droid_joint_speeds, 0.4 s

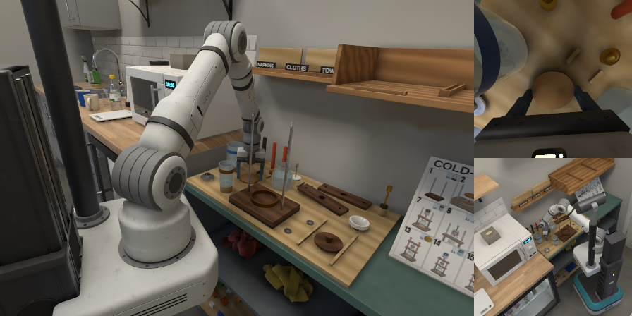R joints -38 46 100 0 35 -23, 497 338 28, 0 0 -100, 87 -50 -1, 83. Torso joints 491. Base. Camera -2 -472 520, 44 81 -40, 89 -46 4

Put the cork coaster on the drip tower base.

[-0.04, -0.29, 0.13, 0.03, 0.12, 0.02, 0.35, 0.000, 0.000, 0.000, 0.000]
